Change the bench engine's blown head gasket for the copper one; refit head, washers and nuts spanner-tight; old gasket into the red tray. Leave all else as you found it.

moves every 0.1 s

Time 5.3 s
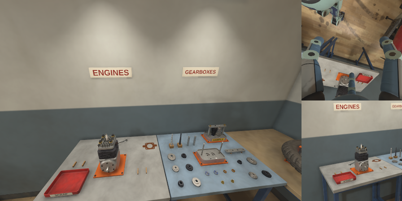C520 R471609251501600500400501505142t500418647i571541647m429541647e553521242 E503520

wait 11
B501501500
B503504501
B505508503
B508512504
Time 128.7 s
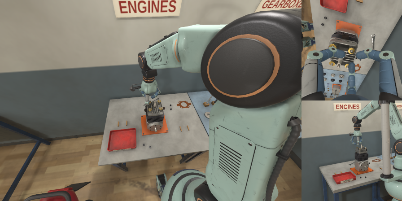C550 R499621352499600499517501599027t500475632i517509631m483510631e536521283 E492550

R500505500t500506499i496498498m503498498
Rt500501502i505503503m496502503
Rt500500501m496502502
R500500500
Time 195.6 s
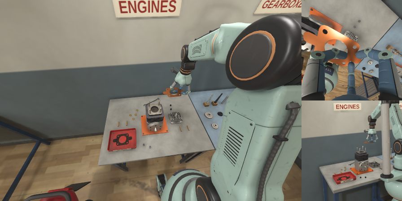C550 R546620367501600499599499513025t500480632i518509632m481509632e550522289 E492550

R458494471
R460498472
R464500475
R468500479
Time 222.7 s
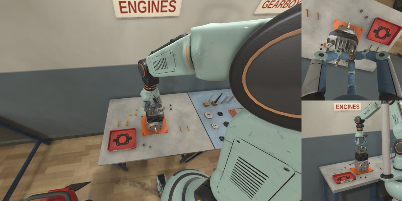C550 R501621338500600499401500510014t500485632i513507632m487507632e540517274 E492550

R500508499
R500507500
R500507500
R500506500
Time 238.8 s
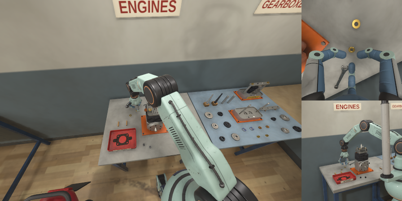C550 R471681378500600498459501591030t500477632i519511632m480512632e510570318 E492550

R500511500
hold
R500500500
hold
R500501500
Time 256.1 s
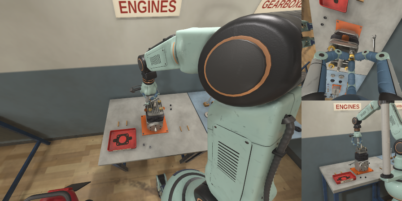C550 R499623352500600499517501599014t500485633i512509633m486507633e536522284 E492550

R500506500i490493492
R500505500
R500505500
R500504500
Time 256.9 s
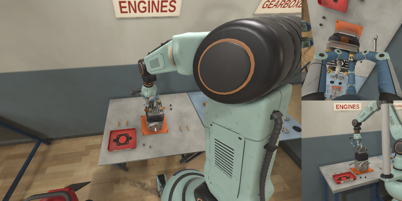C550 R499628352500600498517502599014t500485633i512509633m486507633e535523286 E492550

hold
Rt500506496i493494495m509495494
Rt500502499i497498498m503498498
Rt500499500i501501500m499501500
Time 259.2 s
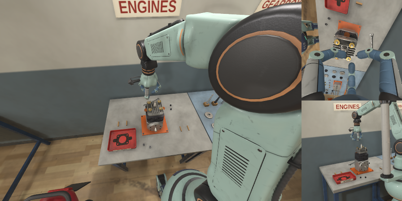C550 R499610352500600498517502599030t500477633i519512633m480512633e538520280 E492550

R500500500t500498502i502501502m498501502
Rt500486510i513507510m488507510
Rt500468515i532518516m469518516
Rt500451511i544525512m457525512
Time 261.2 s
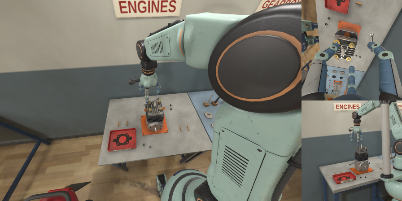C550 R499610352500600498517502599086t500455654i546527652m453527652e538520280 E492550

Rt500513499i491495500m509495500
R500500498t500512498i491495500m509495500
R500499491t500510497i491495499m509495499
R501498481t500507498i491495499m509495499
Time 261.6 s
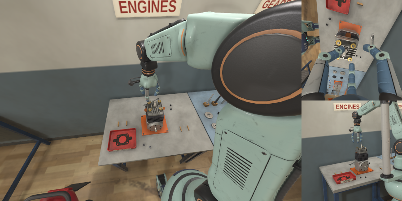C550 R499610349500600498517502599056t500472651i534520652m465520652e538519279 E492550

R501498471500498500500t500506498i491495499m509495499
R502500463500496500500t500506497i492495498m509495498
R502506457500492500500i492495498m509495498
R502514454500489499500t500504497i492495498m508495498
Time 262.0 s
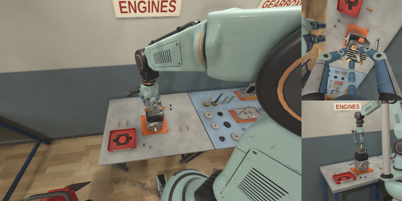C550 R500611333500600499508501600035t500479648i524514650m476514650e543514268 E492550

R502524457500487499500i492495497m508495497
R502533461499487500500
R501540467499487500500i496498498m504498498
R501543471499487500500i498499499m502499499
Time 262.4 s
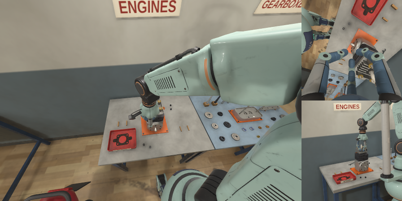C550 R500624318501600499491501600024t500481647i518510647m482510647e545513263 E492550

R501545474499487500500
R501546475500487501500
R501547478500487501500
R501548481500487500500
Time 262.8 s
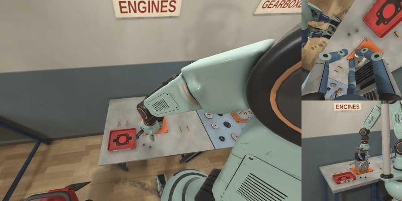C550 R501644308501600499472501596023t500481647i517510647m483510647e539515268 E492550

R500549485500486500500
R500547489500487500500
R500544493500487501500
R500539497500488501500
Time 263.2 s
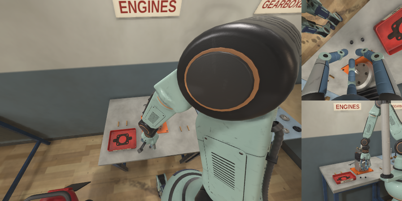C550 R501667302501600499451501587023t500481647i517510647m483510647e527522280 E492550

R500534499500492500500
R500530500
R500525499500499500500
R500519499
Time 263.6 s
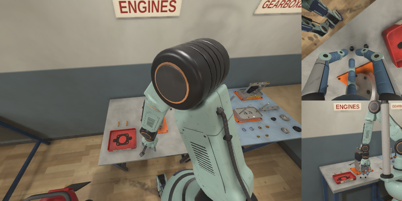C550 R501679302502600499446502584023t500481647i517510647m483510647e518531290 E492550

R500511500500500501500
hold
R500500500
hold
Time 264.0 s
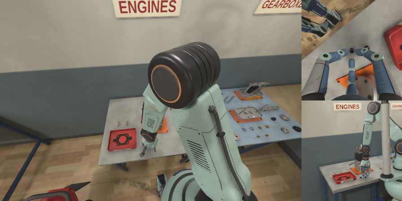C550 R501681302501600499446501584023t500481647i517510647m483510647e517533292 E492550

R500501500
R500504500
R500508499
R500509499500500501500
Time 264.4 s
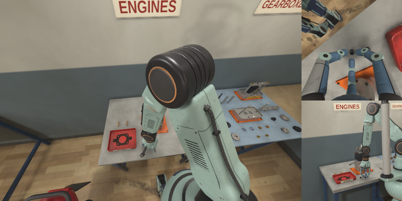C550 R501683302501600499446501584023t500481647i517510647m483510647e515535294 E492550

R500507499
R501507499
R500506500
R499504500500500500500
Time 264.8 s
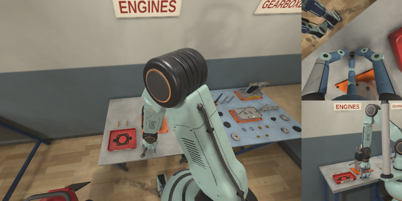C550 R501686302500600499446501584023t500481647i517510647m483510647e514537296 E492550

hold
R500500500
hold
Rt500505500i495497500m504497500
hold
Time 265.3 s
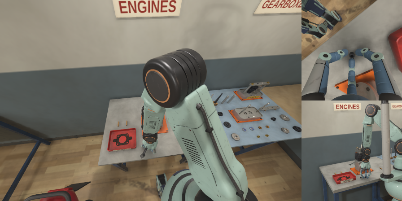C550 R501686302500600499446501584021t500482647i516509647m484509647e514538296 E492550

Rt500505500i495497500m505497500
Rt500505500i495497500m505498500
Rt500505500i495497500m505498500
Rt500501500i498499499m502499499
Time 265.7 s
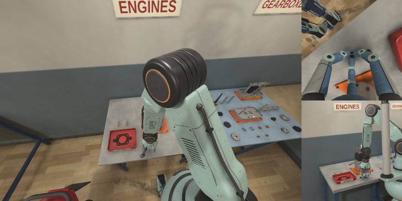C550 R501686302500600499446501584010t500487647i511507648m488507647e514538296 E492550

Rt500505497i492495495m508496495
Rt500510494i486492491m514492491
Rt500513493i483490489m516491490
hold
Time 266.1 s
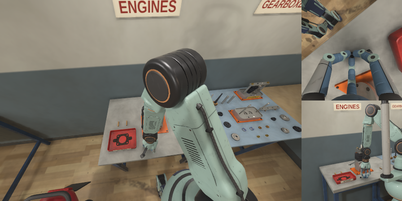C550 R501686302500600499446501584008t500488646i510506647m489506646e514538296 E492550

Rt500511494
Ri484491490
hold
R500498500
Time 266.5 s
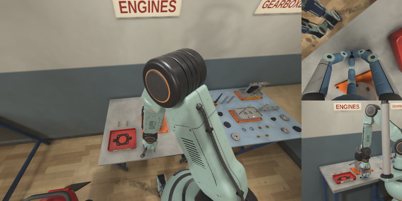C550 R501686302500600499446501584008t500488646i510506646m489506646e514538296 E492550

R500492501
R501483501
R501474501
R501466500
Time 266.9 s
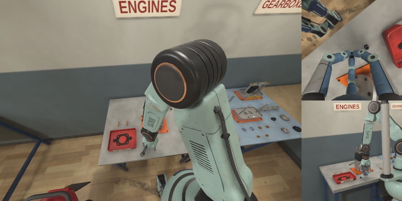C550 R501677302500600499446501584007t500489646i510506646m489506646e518532291 E492550

R500458501
R499452504
R499449508500501499500
R500449512
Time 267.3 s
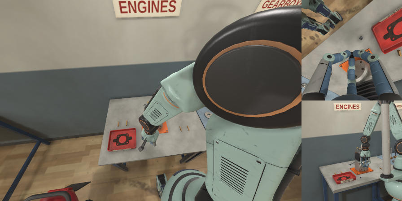C550 R501659304500600499447501585007t500489646i510506646m489506646e531520277 E492550

R500449517
R499451521
R499451523
R499451524500501499500
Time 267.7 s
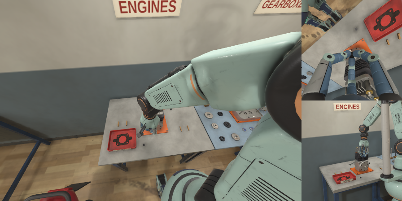C550 R501635313500600498447501585007t500489646i510506646m489506646e542514266 E492550

R499452526
R499454529
R499458534
R499464538501501500500
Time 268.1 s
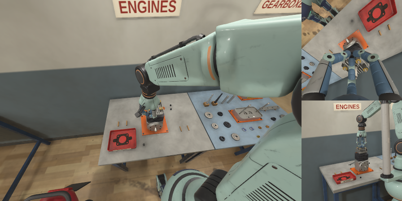C550 R500615326500600498448501585007t500489646i510506646m489506646e545513263 E492550

R499474543
R499485545
R498494543500501499500
R498500538
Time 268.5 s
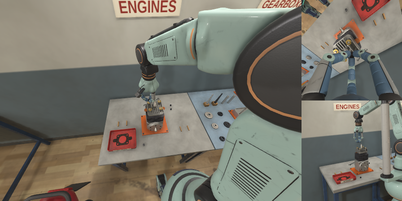C550 R499609342500600498448501586007t500489646i510506646m489506646e541516273 E492550

R499508530
R499514522
R500517512
R500517504
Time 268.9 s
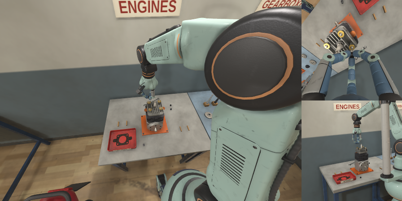C550 R499615352500600498449502586007t500489646i510506646m489506646e537520281 E492550

R500510500
hold
hold
hold
R500508500
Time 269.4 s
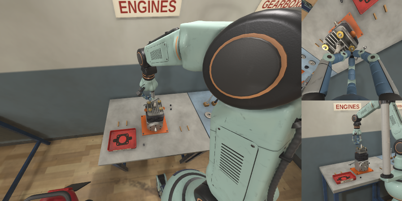C550 R499617352500600499449501586007t500489646i510506646m489506646e537521282 E492550

R500515500
R500513500
R500507500
R500505500
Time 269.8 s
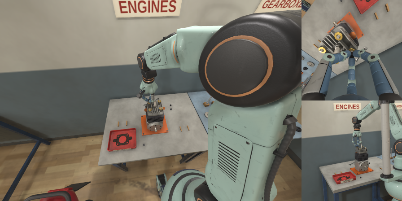C550 R499622352500600499449501586007t500489646i510506646m489506646e536522284 E492550

R500504500500502501500
R500502500500516501500
R500501500500531500500
R500501500500538500500
